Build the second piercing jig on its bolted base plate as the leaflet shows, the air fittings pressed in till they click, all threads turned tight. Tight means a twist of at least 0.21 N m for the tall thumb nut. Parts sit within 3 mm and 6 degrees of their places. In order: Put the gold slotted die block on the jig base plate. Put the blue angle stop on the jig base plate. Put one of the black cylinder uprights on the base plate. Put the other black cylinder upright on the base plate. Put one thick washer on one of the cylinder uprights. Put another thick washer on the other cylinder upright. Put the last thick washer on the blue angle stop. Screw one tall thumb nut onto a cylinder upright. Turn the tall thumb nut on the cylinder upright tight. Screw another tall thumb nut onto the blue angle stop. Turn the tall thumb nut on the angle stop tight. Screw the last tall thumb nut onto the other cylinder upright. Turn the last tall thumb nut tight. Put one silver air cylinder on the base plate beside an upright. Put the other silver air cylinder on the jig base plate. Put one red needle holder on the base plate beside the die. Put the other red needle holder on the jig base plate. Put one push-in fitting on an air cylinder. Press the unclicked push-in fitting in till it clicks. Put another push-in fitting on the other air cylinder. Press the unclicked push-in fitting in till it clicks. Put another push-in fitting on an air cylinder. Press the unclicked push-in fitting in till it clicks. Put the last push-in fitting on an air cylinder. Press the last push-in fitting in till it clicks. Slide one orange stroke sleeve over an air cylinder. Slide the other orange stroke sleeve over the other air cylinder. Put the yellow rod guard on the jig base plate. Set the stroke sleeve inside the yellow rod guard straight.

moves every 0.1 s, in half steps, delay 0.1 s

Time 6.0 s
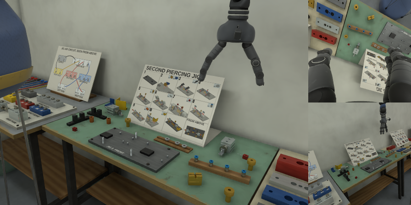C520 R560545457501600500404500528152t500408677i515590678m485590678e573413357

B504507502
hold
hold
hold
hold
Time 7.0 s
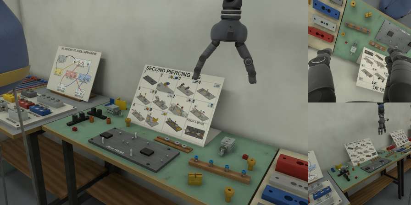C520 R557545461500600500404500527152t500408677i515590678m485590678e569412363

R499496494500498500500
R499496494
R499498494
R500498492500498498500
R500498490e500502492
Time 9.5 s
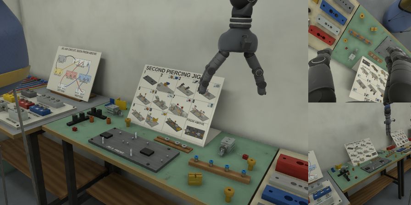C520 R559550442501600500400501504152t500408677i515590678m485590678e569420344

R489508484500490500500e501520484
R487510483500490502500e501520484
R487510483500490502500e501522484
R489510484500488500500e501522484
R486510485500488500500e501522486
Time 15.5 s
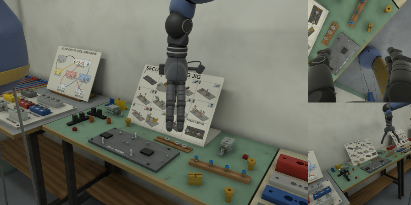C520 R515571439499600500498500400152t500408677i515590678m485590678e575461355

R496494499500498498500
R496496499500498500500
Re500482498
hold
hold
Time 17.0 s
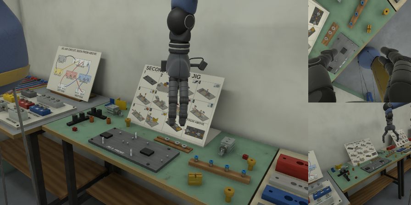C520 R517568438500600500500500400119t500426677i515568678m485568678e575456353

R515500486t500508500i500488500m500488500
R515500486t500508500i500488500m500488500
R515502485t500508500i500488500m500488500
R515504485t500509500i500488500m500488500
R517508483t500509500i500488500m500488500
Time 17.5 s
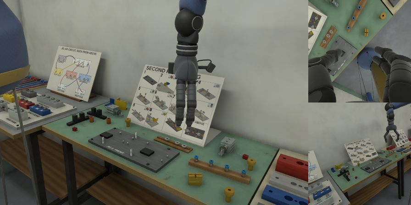C520 R522569434500600500500500400088t500439677i515549678m485549678e574456346

R519510483t500510500i500488500m500488500
R519514483t500510500i500488500m500488500
R517518485t500512500i500489500m500489500
R515520485t500512500i500495500m500495500
R515522486t500512500i500496500m500496500
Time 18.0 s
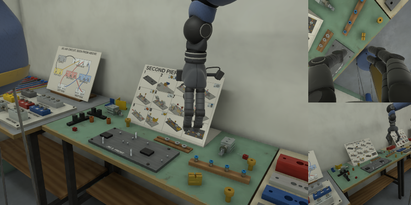C520 R528573430500600500500500400054t500455677i515532678m485532678e572456339

R512524488t500512500e492506478
R510524490t500503499i500496499m500496499e493506480
R510526490t500511496i500489497m500489497e495504485
R508528491t500503500i500498500m500498500
R506528491t500511498i500495499m500495499
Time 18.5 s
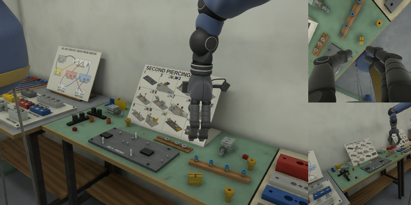C520 R532582427500600500500500400030t500471675i515523676m485523676e571457336

R503528494t500498502i500506502m500506502
R503528494i500505501m500505501
R503526496
R501524496
R501522496
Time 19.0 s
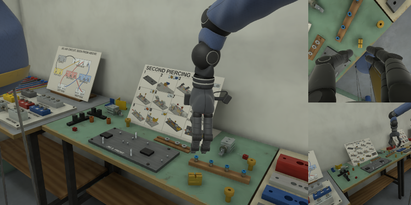C520 R534590426500600499500499400036t500470677i515528678m485528678e572458337

R501520496
R498520498
R496518497
R498516498
R498514498
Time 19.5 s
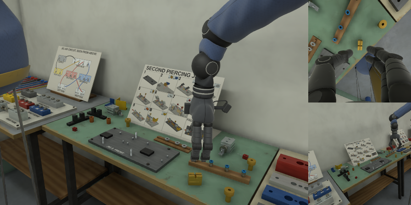C520 R534596426500600500500500400037t500469677i515529678m485529678e572458339

R498514500
R498512500
R498510498
R496508499
R496506499
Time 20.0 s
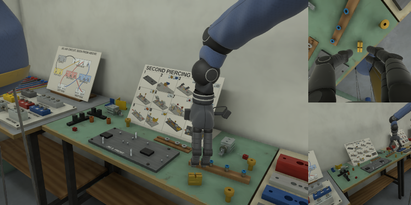C520 R534601425500600500500500400037t500469677i515529678m485529678e573459341

hold
hold
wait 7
R496496499
R494494499
hold
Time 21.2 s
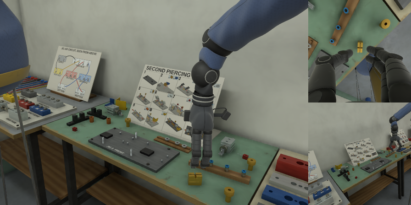C520 R534601426500600500500500400037t500469677i515529678m485529678e573459342

hold
R498520498t500502500i500498500m500498500
R498542498t500504499i500497499m500497499
R498550498t500502500i500499500m500499500
R500548498502500498500t500505498i500496499m500496499
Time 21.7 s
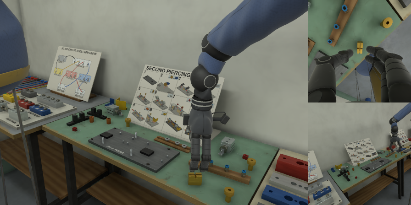C520 R534606425500600499500499400034t500471676i515527678m485527678e573460345

R498542498t500499501i500500501m500500501
R496532497t500499501
R496516499t500498501
R498502500
R498496498
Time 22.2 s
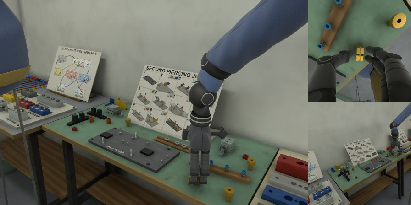C520 R534617425501600500500500400032t500472677i515527678m485527678e574463350

hold
Rt500504500i500495500m500495500
Rt500505500i500494500m500494500
Rt500505500i500494500m500494500
Rt500505500i500494500m500494500
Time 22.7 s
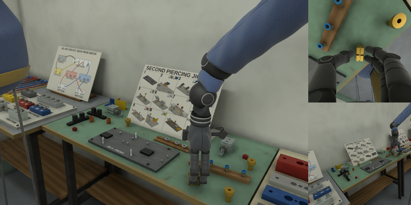C520 R534617425501600500500500400026t500475677i515523678m485523678e574463350

Rt500505500i500494500m500494500
Rt500505500i500499500m500499500
Rt500502499i500497499m500497499
Rt500508497i500493497m500493497
Rt500513494i500488495m500488495
Rt500514494i500488495m500488495
Ri500488496m500488496
hold
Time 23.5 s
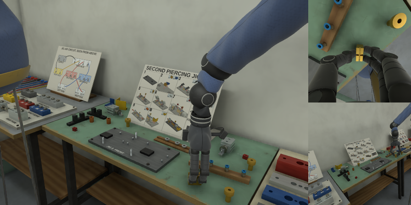C520 R534617425501600500500500400015t500481676i515518678m485518678e574463350

hold
R498474500
R496452501
R479442514500504500500
R459442533500510500500
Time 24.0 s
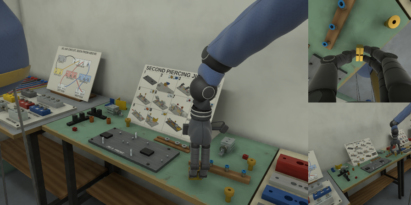C520 R534611426501600501499501400015t500481676i515518678m485518678e574461347

R439464556498518500500e512500578
R421488573498524500500
R410494587498528500500
R409496583498526500500
R412496577500526500500e489516636
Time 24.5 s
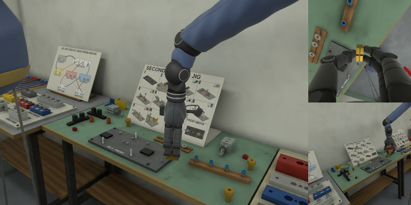C520 R512605446500600500477500403015t500481676i515518678m485518678e575464379

R412494577500526500500e485512634
R412494579500526500500e475518632
R412496579500526500500e470518627
R412496579502526500500e461518623
R414496578502524498500e458514618
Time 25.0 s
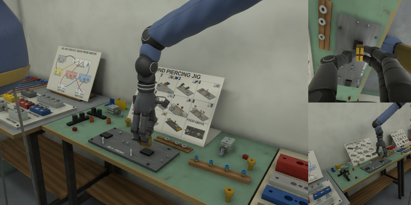C520 R490605467500600500455500411015t500481676i515518678m485518678e570468410

R422496569500522498500
R432500559500520500500
R457514537502514500500
R481528515
R494520501
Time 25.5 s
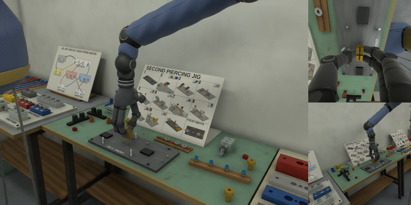C520 R473608482501600500440501420015t500481676i515518678m485518678e558473437

R498504500
R498496500500500500500
hold
hold
hold
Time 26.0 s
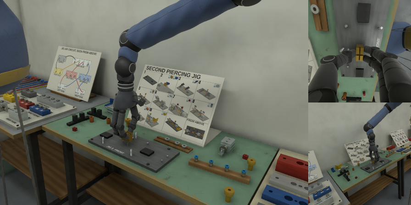C520 R473610483501600500440501420015t500481676i515518678m485518678e557475438

hold
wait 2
R493500497498500502500
R489504494
R491502494498500502500
hold
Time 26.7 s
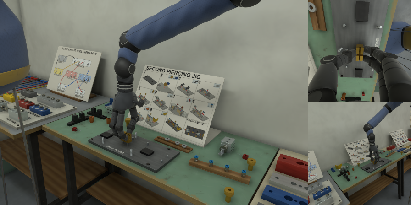C520 R472611482500600499440499420015t500481676i515518678m485518678e557475439

hold
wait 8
R496498499
R496500499
R498500500
R498500500
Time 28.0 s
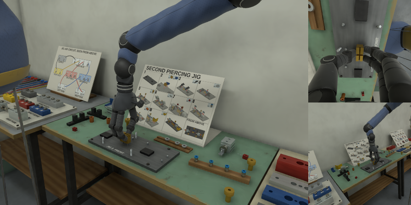C520 R472612482499600498440498420015t500481676i515518678m485518678e557476439

R498500498
R498500498
R498502498
R498504500
R498506500
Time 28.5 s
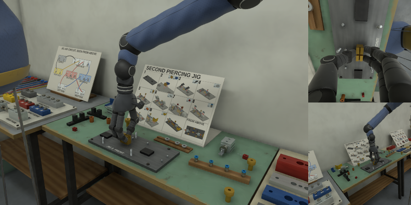C520 R472613482499600498440498420015t500481676i515518678m485518678e557477439

R496506499
hold
R498500498
hold
hold
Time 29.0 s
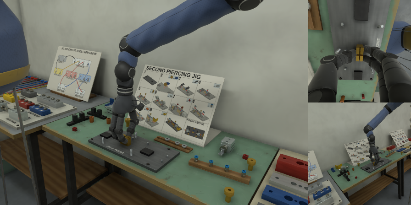C520 R472614482499600498440498420014t500481676i515518678m485518678e557478439

R498496500
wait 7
Rt500509497i500491497m500491497
R496500499t500503499i500497499m500497499
R496502499t500499500i500501500m500501500
Rt500498500i500502500m500502500
Rt500497500i500503500m500503500
Rt500496500i500505500m500505500
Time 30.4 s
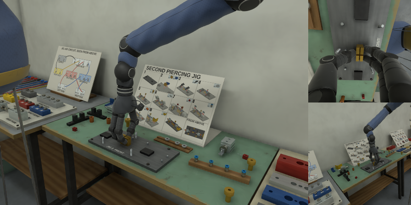C520 R472615482499600498440498420019t500479676i515520678m485520678e556478439

Rt500496500
hold
hold
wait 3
R498492500
R498472500
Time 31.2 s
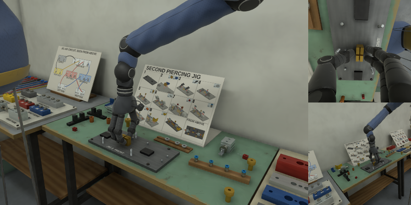C520 R472615482499600498440498420028t500474676i515524679m485525678e556478439

R495452505
R488444532
R480450563502498498500
R472470596503498496500e461482568
R468490616503498496500e448488582
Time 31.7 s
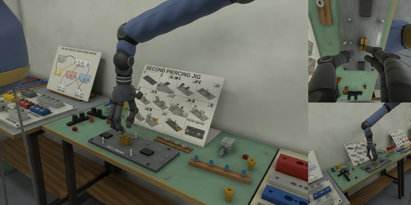C520 R469603492500600500441500419028t500474676i515525679m485525678e552472448

R465496624503498496500
R465496622505498497500
R466498618507498497500
R466496618507498497500e438500568
R465496620507498497500
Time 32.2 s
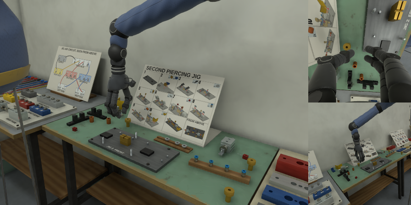C520 R461603523502600502442503419028t500474676i515525679m485525678e539472465

R465496622507498497500
R465498622507498495500
R465498622507498495500e416502566
R465496620507498497500
R467494620507498497500
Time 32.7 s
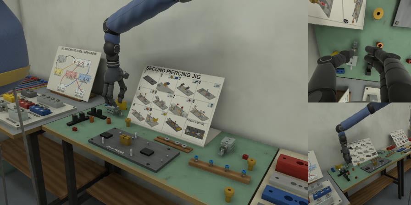C520 R452603558505600506444507418028t500474676i515525679m485525678e518471485

R467496620507498495500
R465496620507498495500
R469496610507498497500
R474500595507498497500
R482510566507498497500
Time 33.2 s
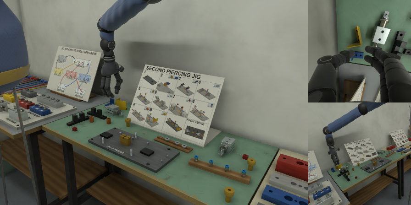C520 R444603591507599509446511417028t500474676i515525679m485525678e491473500

R489518539
R495512515
R498502502
hold
hold
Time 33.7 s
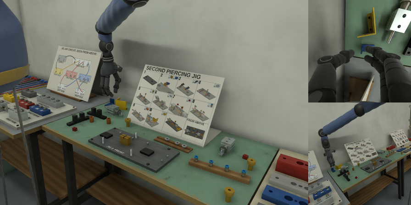C520 R441606602508599511447514417028t500474676i515525679m485525678e480477503

hold
hold
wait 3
R500496498
hold
R498498498
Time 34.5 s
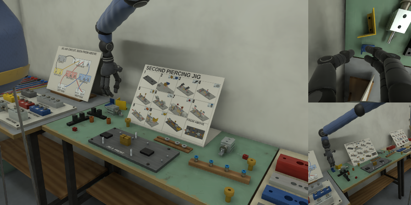C520 R441606602508599512447514417028t500474676i515525679m485525678e480477503

hold
hold
R498500498i500498499m500498499
R494520497t500504500i500494499m500494499
R491542496502498500500m500495500
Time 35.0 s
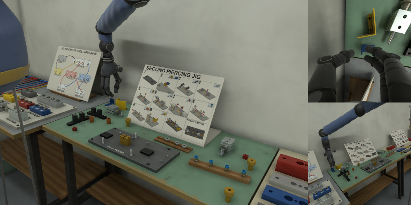C520 R441606602508599512447514417028t500474676i515524678m485524678e480477503

R491546496t500504500m500496500e475530503
R496536497t500501500i500501500m500501500
R498518500t500507498i500495499m500495498
Rt500503500i500498500m500498500
Rt500506498i500495499m500495499
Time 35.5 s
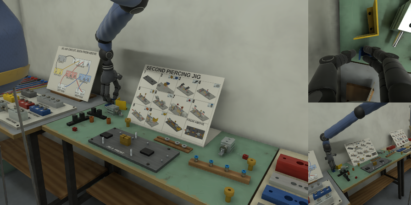C520 R440617602508599512447514416017t500480676i515519677m485519677e477482503

Rt500499501i500501501m500500501
Rt500505498i500496499m500496499
Rt500497502i500502501m500502501
hold
R496496497
Rt500499500
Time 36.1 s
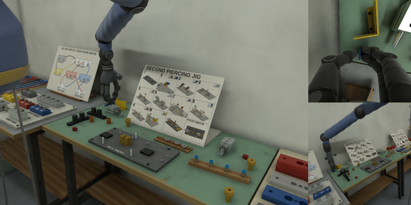C520 R440617602507599513447515416012t500482676i515517678m485517678e477482503

hold
R496498499
hold
Rt500505500i500495500m500495500
hold
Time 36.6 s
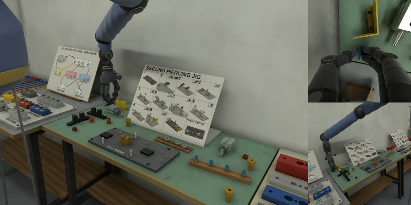C520 R440617602507599512447515416014t500481676i515518678m485518678e477483503

Rt500505500i500495500m500495500
Rt500505500i500495500m500495500
Rt500505500i500495500m500495500
Rt500503499i500498499m500497499
R498498498t500509495i500492496m500492496
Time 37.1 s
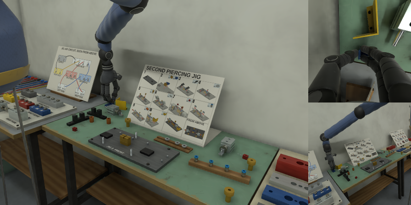C520 R440617602507599513447515416002t500487677i515512679m485512679e477482503

Rt500516491i500487493m500487493
Rt500518490i500486493m500486493
R498496498t500518491i500486494
hold
Rt500517492
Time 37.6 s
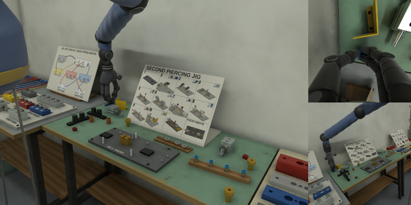C520 R440617602507599512447514416000t500489676i515511677m485511677e477482503

hold
R498484498
R498460498
R503438486500510498500
R512424468500526500500
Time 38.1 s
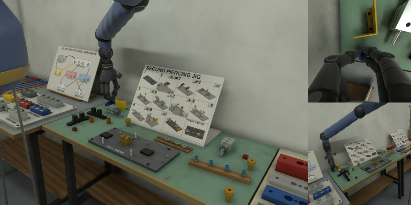C520 R440613602507599513447515416000t500489675i515511678m485511677e478480503

R520434449500540500500
R528460436498554500500
R530486428498562500500
R530496426498564500500
R530498428498564500500e539504479
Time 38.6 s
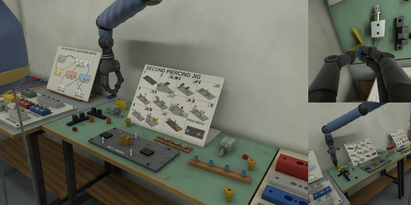C520 R446600587512599510418515445000t500489675i515511678m485511677e495475497

R532500427498564500500e528472491
R532498427498564500500e530464489
R532496427498564500500e531470487
R532498425498566500500e531470485
R532498427498566502500e536478480
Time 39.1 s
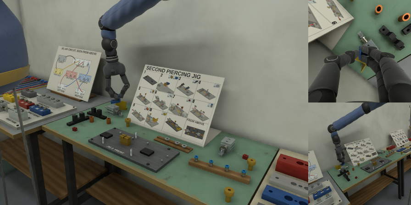C520 R455600567515599501401515502000t500489675i515511678m485511677e507469492

R534498427498564502500e541482475
R532498425498564500500e542486473
R532498425498564500500e547500466
R532498427498564502500e555510457
R532498427498564500500e548492462
